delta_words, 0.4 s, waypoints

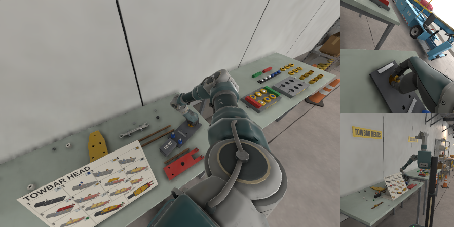R 151 718 509, 2 100 -3, 96 -3 -26, 13, tips 15 31 124, 24 56 125, 6 61 125, -10 43 56, -22 42 51. Base. Head -45 50. Camera 751, 0 77 64, 100 0 0

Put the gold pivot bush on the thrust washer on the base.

R down 1 open 11t500494500i499509500m500507500r500499501l501500500 B500500500
